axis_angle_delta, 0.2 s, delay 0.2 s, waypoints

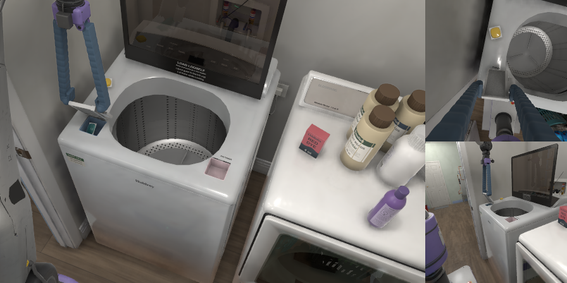R 637 135 106, -14 0 -99, -2 -100 0, 81. Camera -91 -329 985, 61 5 -79, 20 -98 9

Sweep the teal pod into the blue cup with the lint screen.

position: -1.0 0.1 0.0; rotation: -0.53 0.09 -0.85 0.5; gripper: 7.2
